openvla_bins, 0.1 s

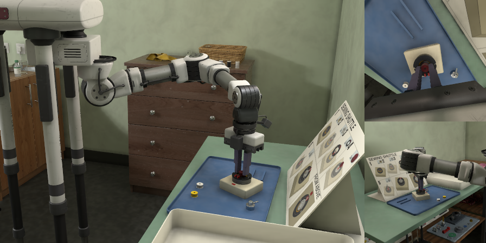R 179 144 1185, -1 95 30, 70 22 -68, 19. Base. Camera 558, 2 -95 -30

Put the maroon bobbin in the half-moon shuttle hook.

128 129 128 128 128 128 0 128 128 128
